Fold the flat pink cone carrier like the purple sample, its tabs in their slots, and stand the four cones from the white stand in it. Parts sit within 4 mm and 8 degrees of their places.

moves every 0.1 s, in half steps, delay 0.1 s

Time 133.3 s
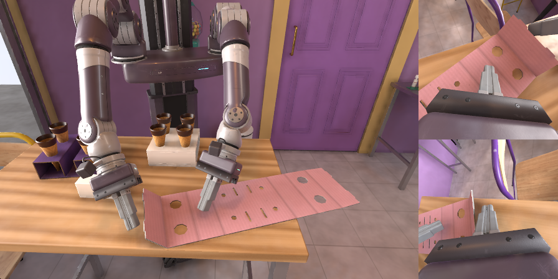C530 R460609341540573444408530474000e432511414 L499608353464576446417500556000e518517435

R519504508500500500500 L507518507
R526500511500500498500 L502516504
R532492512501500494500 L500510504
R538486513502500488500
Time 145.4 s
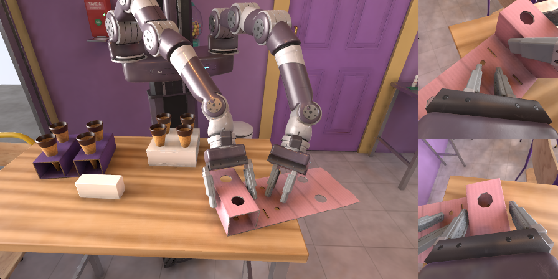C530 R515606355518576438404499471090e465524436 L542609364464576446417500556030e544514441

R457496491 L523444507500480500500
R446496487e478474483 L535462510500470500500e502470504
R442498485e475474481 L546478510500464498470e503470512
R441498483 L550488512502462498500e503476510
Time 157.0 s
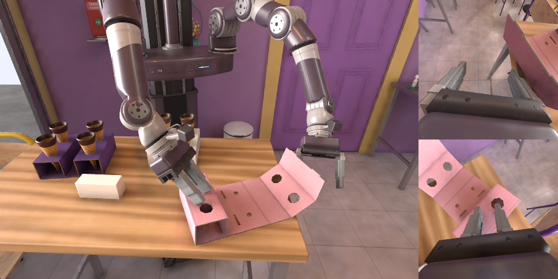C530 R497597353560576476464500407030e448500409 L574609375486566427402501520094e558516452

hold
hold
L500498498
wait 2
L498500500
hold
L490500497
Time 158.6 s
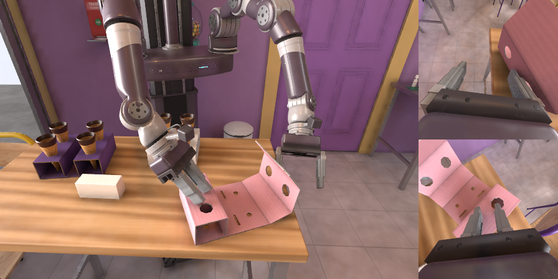C530 R497597353560576476464500407030e448500409 L556602369486567427402499518094e546508448

L455466477503478526500
L451472478503478528500
L449480478505476528500
L453482478505476528500
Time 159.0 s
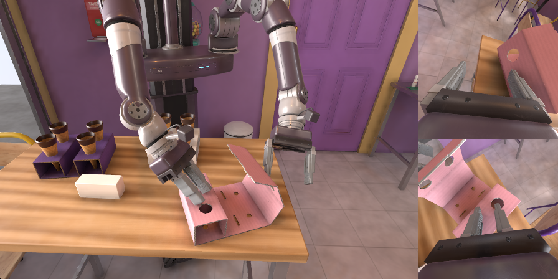C530 R497597353560576476463499407030e448500409 L547596365484566427402480503094e540503446

L460476483504476530500
L472466487504478530500
L483460492503478528500
L487460496505478528500
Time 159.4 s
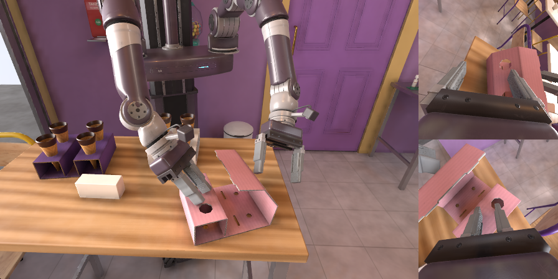C530 R497597353560576476463500407030e448500409 L540590362483565426410460486094e537498446

L487470496505478528500
L483488494505480522500
L479508493505488507500
L477530493503496496500
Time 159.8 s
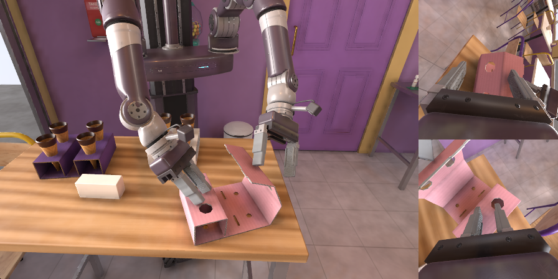C530 R497597353560576476463500407030e448500409 L537587361484565426419448472094e534495445

L473546491503500492500
L473554491505502489500
L473556493506502485500
L475550493506500481500
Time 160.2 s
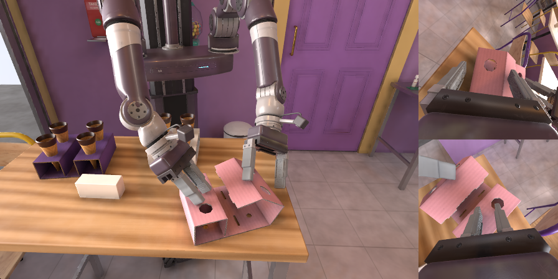C530 R497597353560576476463500407030e448500409 L531597359488568428415455471094e529503442

L473542491507500475500
L479532493509500473487
L498518500507500477500
L510508503505500479496
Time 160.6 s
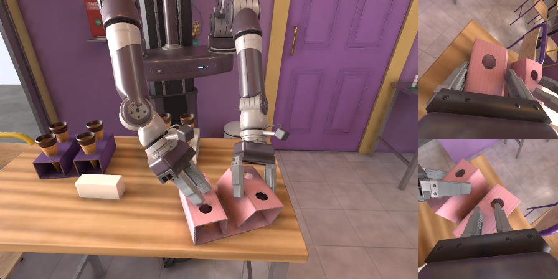C530 R497597353561576476463500407030e448500409 L528604357500573432409471469082e522510443

L508502499508500481500
L492494499508500483497
L486494498506500483500
L488498498507500479500
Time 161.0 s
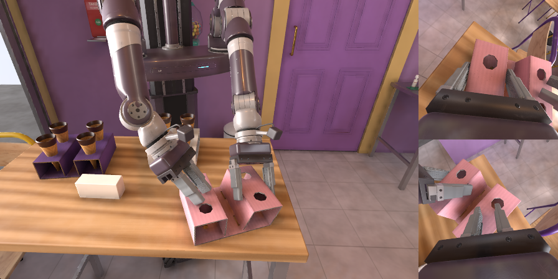C530 R497597353561576476464500407030e448500409 L527603357509575435406484469079e518520452

L481500494509500475500
L479508493507498475500e469534496
L487522496504498483500e478526487
Re504512498 L492530497501500492500e491524489
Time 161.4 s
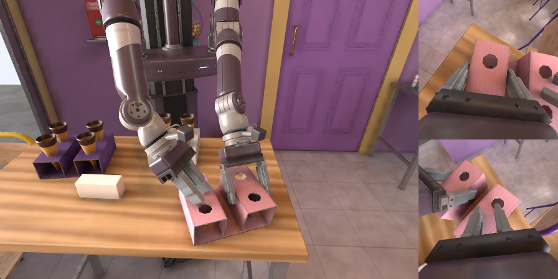C530 R497597353560576476464499407029e448501409 L524604356521576439405500468082e513527452

L494528499
hold
hold
L498516500502498500507
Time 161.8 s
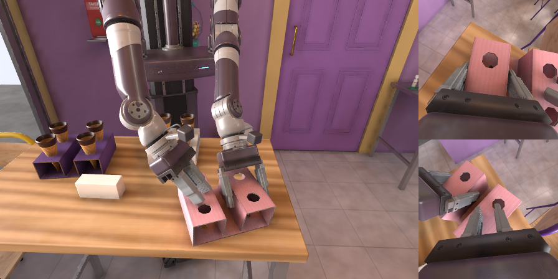C530 R497597353560576476464499407029e448501409 L524606356521576438405501468082e512528452

hold
hold
L498504502500500500510
L500498502500500502508
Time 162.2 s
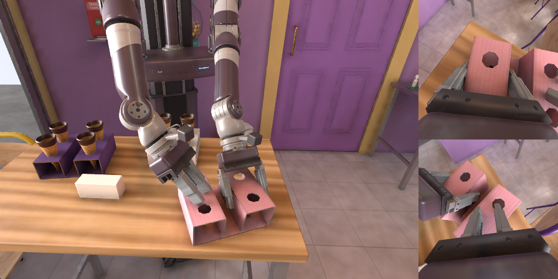C530 R497597353560576476464500407029e448501409 L524608357521576439405501468093e512529452

L502494498e503488496
L500504500e501494494
hold
hold
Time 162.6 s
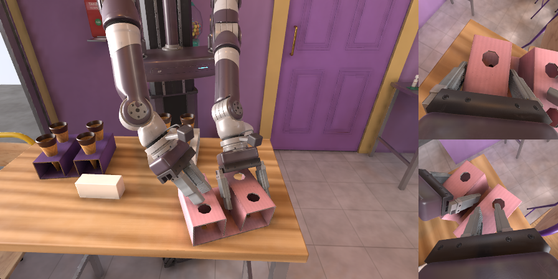C530 R497597353561576476464500407029e448500409 L524608356521576439405500468090e513527451

hold
L500500500500500500492
hold
L500500502500500500492
hold
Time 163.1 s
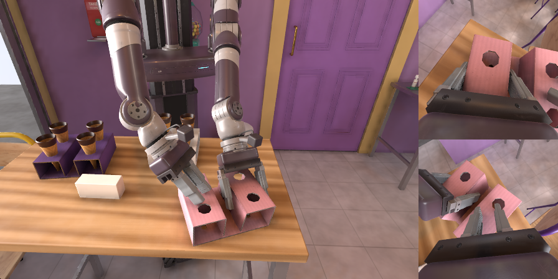C530 R497597353560576476464500407029e448500409 L524608356521576439405500468082e513527451

hold
L500502500501500496500
L498502500503500492492
L496502499504500487500e487506494
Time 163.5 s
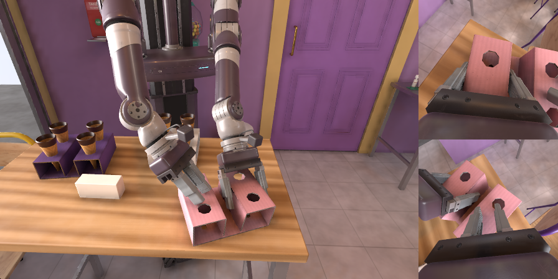C530 R497597353560576476464499407029e448501409 L524607356520576438405500469081e513527451

L494504499506500485500
L494506499506498483500e483510490
L494506499506498483500
L496504499506498485500
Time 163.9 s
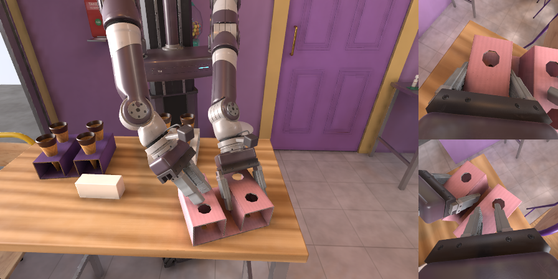C530 R497597353560576476464499407029e448501409 L523608356525576440405506469080e511527450

L496502499505500489510
L498502498503500492508
hold
hold
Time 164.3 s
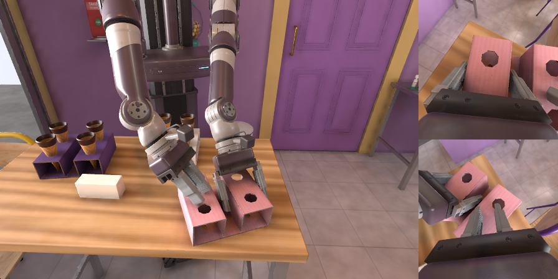C530 R497597353560576476464499407029e448501409 L523608356527576441405509469088e510527449

L500502500
L500496500497498504500
Re504510500 L498490500495498511500e506482501
L500494500494498513500e510484501
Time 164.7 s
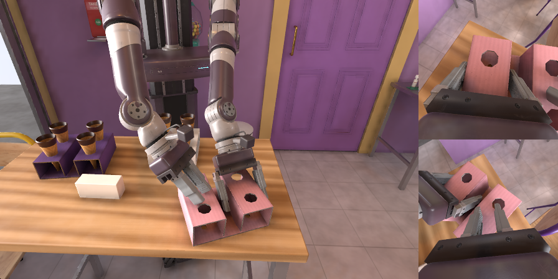C530 R497597353561576476464500407029e448500409 L522607356524576440405506469088e511526449

L502502500495498511500
L504506501497500508500
hold
hold
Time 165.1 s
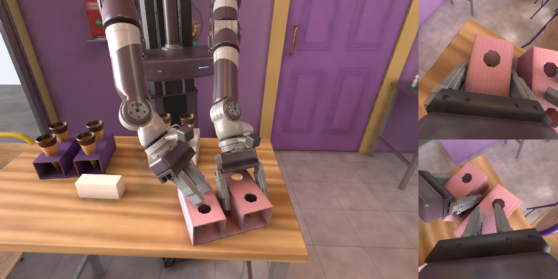C530 R497597353560576476464500407029e448500409 L523608356520576438405499468088e512525449

hold
hold
hold
L500502500
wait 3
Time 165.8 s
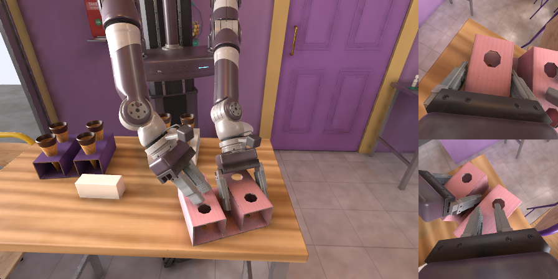C530 R497597353560576476464500407029e448500409 L523608356520576438405499468088e512525449

L502500502501500496492
L504500503501500494500
L504500501501500496492
L502502502501500496500
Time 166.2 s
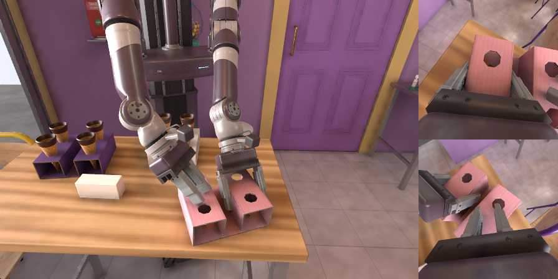C530 R497597353561576476464500407029e448500409 L523608356522576439405502469078e512525449

L502504502503500494500
L500506500505500489500
L498508500504500487492
L498510500504500485500e487512494
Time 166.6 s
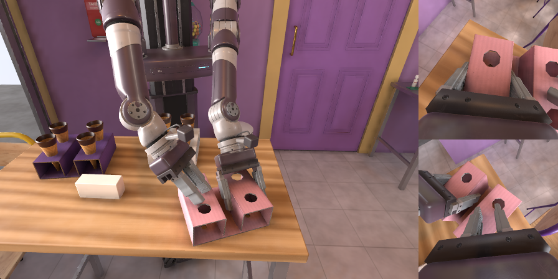C530 R497597353560576476464499407029e448501409 L523608356523576440405504469079e511526449

L496512500e487510492
L498514500504500487511e489512493
Le492514497
L498512500503500494500
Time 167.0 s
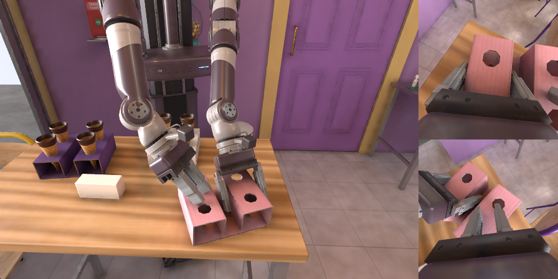C530 R497597353560576476464499407029e448501409 L523608356526577441405508469090e510525447

L498514500498498500500
L498516498495498505500
L500518500495498505500
L500518500494498503500
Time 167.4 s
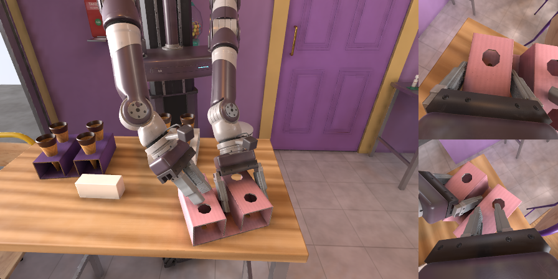C530 R497597353560576476464499407029e448501409 L522609356522578441405504470090e511524446

L502518500494498501500
L502514500494498501500
L504500500
L504484500
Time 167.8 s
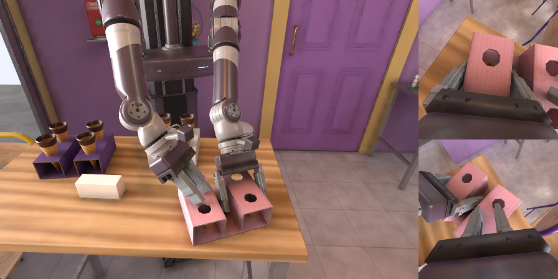C530 R497597353561576476464500407029e448501409 L522609356520578441405501469090e512523446

L504474500494500499500
L501470496494500503500
L502482498496500502500
L500494500
